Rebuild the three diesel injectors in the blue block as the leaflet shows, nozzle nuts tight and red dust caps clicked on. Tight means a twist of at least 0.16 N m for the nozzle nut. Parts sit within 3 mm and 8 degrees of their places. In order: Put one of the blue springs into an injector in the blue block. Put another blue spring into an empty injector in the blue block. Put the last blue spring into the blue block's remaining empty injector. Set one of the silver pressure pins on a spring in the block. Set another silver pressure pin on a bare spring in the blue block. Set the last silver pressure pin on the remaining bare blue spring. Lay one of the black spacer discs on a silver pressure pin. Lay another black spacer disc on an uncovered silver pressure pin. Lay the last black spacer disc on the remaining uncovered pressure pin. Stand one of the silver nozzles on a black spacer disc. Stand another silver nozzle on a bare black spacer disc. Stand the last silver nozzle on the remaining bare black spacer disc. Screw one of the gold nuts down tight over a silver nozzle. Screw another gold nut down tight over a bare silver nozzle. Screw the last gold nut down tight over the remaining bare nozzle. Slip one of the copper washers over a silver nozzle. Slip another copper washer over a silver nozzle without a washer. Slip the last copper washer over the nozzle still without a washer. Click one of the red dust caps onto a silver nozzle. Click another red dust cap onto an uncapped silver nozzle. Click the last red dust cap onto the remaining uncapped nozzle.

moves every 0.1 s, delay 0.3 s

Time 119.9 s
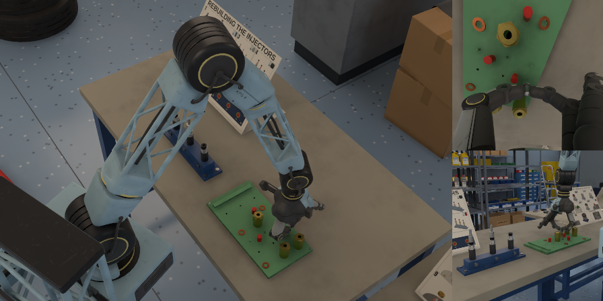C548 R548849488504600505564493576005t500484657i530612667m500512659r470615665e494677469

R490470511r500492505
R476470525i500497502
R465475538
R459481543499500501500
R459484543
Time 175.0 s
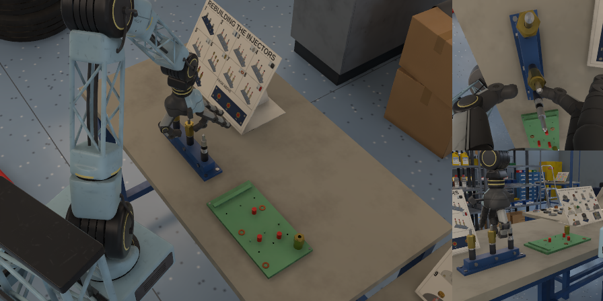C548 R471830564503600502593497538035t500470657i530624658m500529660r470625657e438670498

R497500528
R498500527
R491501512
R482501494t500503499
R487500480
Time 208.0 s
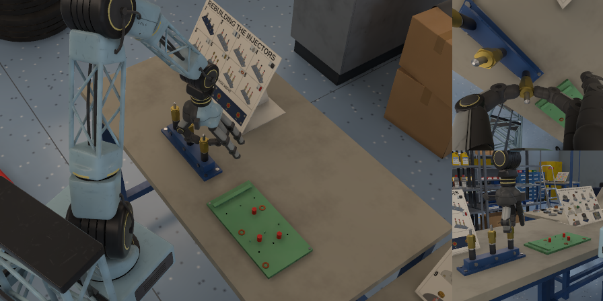C548 R485829553503600499597496476022t500474657i530607670m500520660r470606671e438670498

R500500500500501500500
Ri500496501r500498501
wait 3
R500500500500500500500t500504498m500493497
Rt500501500m500499500r500501500
R500500500500499500500t500499500m500501500
Rt500499500
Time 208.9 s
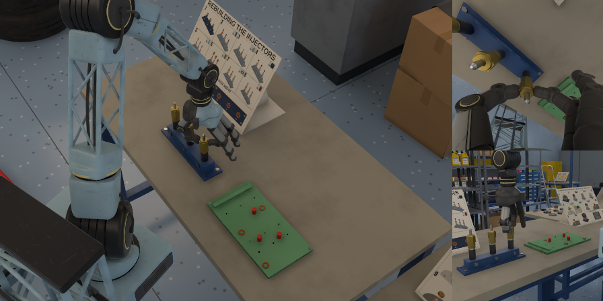C548 R485829553503600499596497472022t500474658i530594676m500520660r470599675e437670498

R500500500500499500500t500499500r500499500
R500498500500499500500t500499500i500502499m500501500r500501499
R500486499t500495500i500504498m500505499r500503498
R502472496t500494500i500514493m500508499r500514491
R508461484t500496500i500522487m500506500r500515490
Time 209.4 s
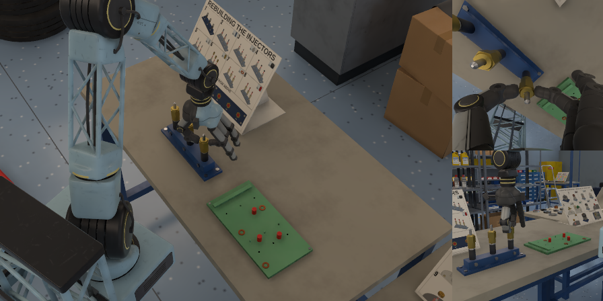C548 R485829553503600499596497474025t500473658i530594676m500522660r470599675e438670498

R515460470500499500500t500499500i500520488m500502500r500516489
R522475456t500501500i500512491r500513490
R526493447500498501500t500502500i500509493r500509493
R528509445499498501500i500506495
R528516445r500503498
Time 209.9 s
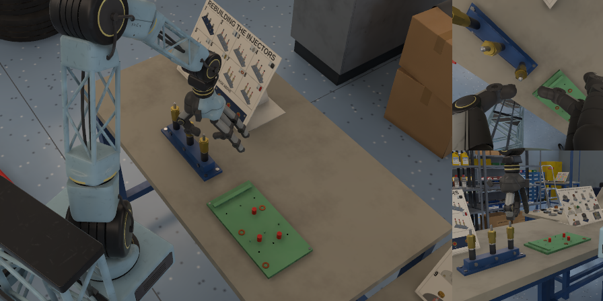C548 R488815547504600500597496475037t500468658i530615665m500529660r470615665e436663483

R526519446499499500500
R526520446499498500500i500501499
R526520447i500501499r500501499
R526520448500499500500r500502498
R526520448500499500500e518506510
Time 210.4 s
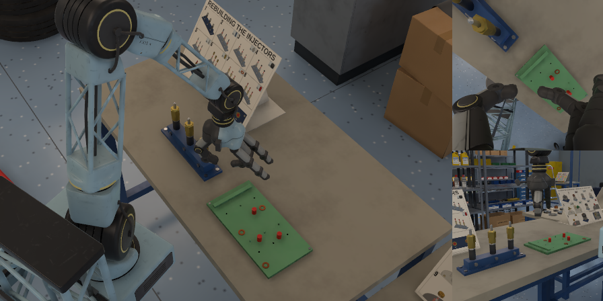C548 R502818519502600500597498478035t500470657i530624658m500528660r470624658e443661473

R526520447500498500500e517509520
R526520449r500503497e520512524
R526519448499499499500e526514524
R525519450499499499500e529516522
R523517454e532517519
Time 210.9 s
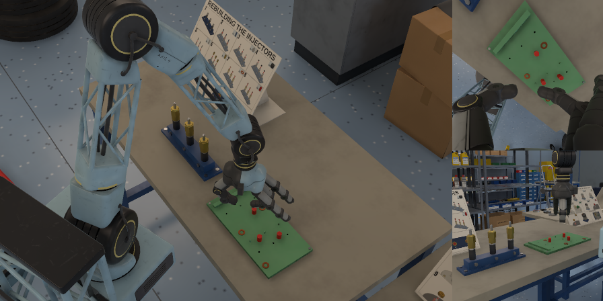C548 R516829491501600500598499481035t500470658i530624657m500528660r470622659e453663476

R519514462500499499500e531513507
R514511471e526507496
R508507482e516504494
R504503491e507502497
R502501497e502501499
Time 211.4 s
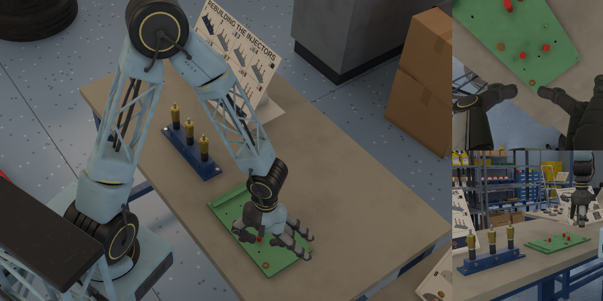C548 R528838467501600500598499483035t500470658i530624657m500528660r470622659e470671485

Re501500500
hold
hold
hold
hold
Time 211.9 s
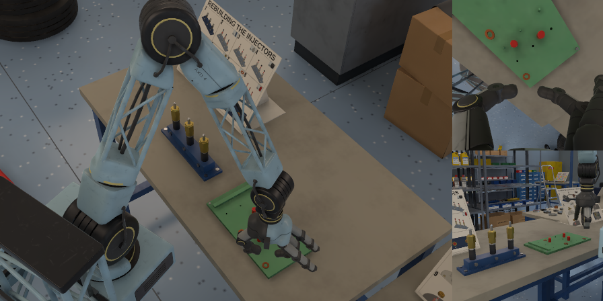C548 R531840461502600500599498483035t500470658i530624657m500528660r470622659e474672483

R500512499t500503500m500497500r500502498
R499524499t500505500m500495500
R500529499t500500501m500499500
R500526500500500500500t500502499i500498502m500497499r500502498
R499519500t500499500i500501500m500499500r500503497
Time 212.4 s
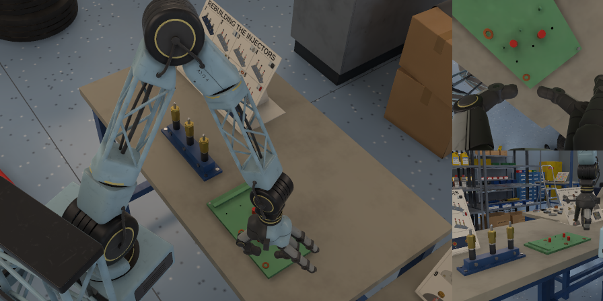C548 R531844461502600500598498483032t500471658i530624657m500527660r470622660e476673483

R499513500
R500507500t500503499i500497502m500495498r500502498
R500504500t500501500i500499500m500499500r500504496
Rt500502500m500499500r500504496
Rt500504499i500497503m500495499r500502498
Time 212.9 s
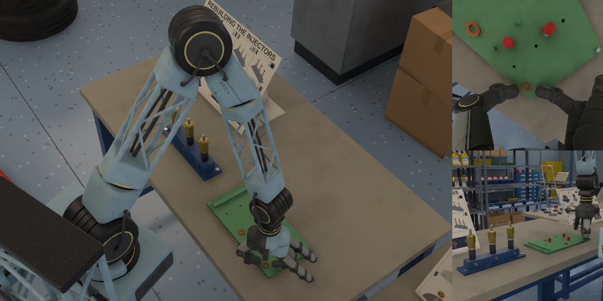C548 R531855461502600499599498483028t500472658i530625657m500524660r470620661e489679483

Rt500501500i500502499m500500501r500505496
Rm500502501
Ri500502498r500505496
Rr500504496
Rr500502498
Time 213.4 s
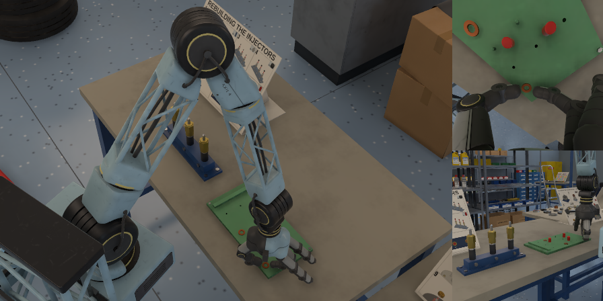C548 R531855461502600500599498483021t500475657i530624658m500520659r470620661e490679482

hold
Rt500502500m500499500
Rt500505500m500495500
hold
Rt500504500m500495500
Rt500503500m500495500
Rt500503500m500495500
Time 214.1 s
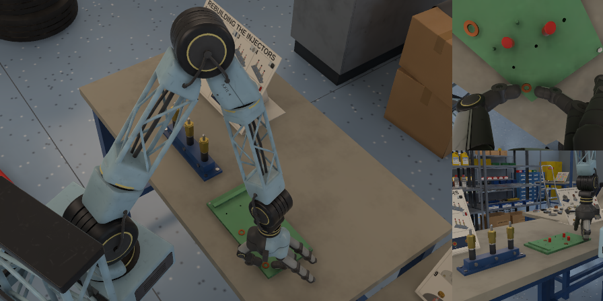C548 R531855461502600500599498483021t500477657i530624657m500521660r470624657e490679482

Rt500503500m500495500
Rt500499500m500499500
Rt500500499i500498502m500498498r500498502
Rt500502499i500494505m500495498r500493506
Rt500503499i500493506
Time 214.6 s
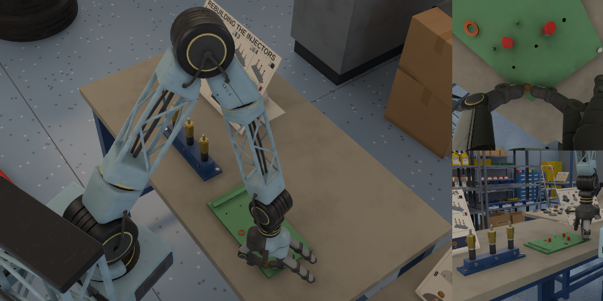C548 R531855461502600500599498483009t500482658i530624657m500514660r470624657e490679482

Ri500492506r500492506
Rt500502501i500505496m500500502r500505495
Rt500504501m500498502
Rt500504501
Rt500505500
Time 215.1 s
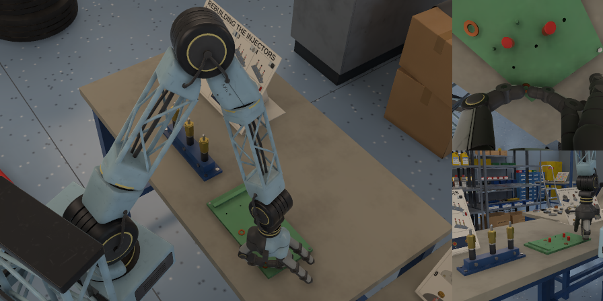C548 R531855461502600500599498483002t500483657i530618663m500509658r470617663e490679482

Rt500505500
Rt500499500
Rt500501499i500497502m500495498r500498502
Rt500502498i500493506m500494497r500495504
Ri500493506r500493506
Ri500492506r500492506
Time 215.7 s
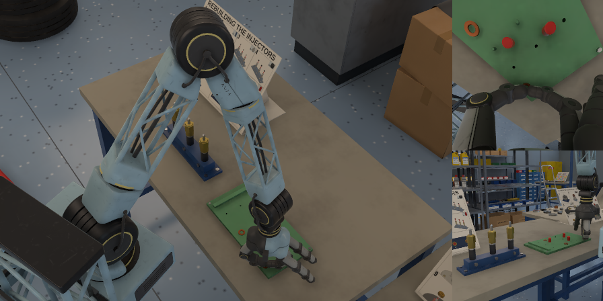C548 R531855461502600500599498483000t500488658i530624657m500508660r470624657e490679482

Ri500492506r500492506
Ri500492506r500492505
Ri500492505r500493505
Ri500493504r500493504
Ri500495503r500494504
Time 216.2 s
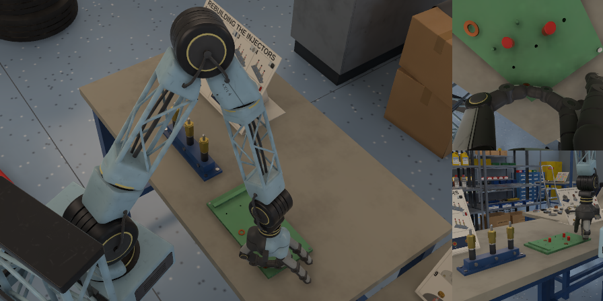C548 R531855461502600500599498483000t500488657i530613666m500507660r470614665e490679482

Ri500494503r500494504
hold
Rr500495503
hold
hold
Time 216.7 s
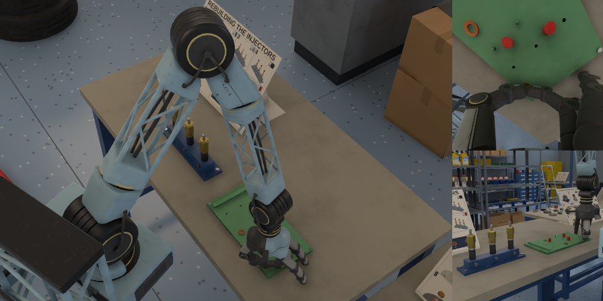C548 R531855461502600500599498483000t500488657i530602673m500507660r470604671e490679482

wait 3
Rt500501499i500502499m500497498r500502499
Rt500497500i500511494m500503499r500511493
Rt500492501i500516490m500510500r500519488
Rt500491501i500516489m500512501r500519487
Rt500492501i500515489r500514489
Rt500494501
Rt500495501m500502500
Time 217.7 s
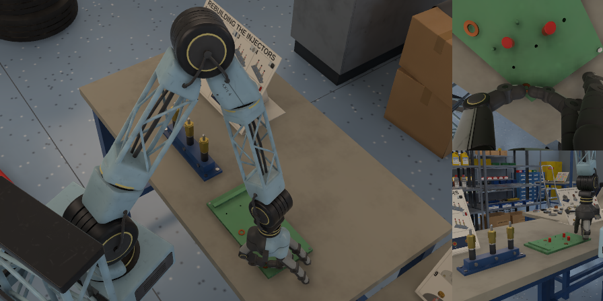C548 R531855461502600500599498483005t500484657i530613666m500513659r470614665e490679482

hold
hold
hold
Rt500499501
Rt500500501
hold
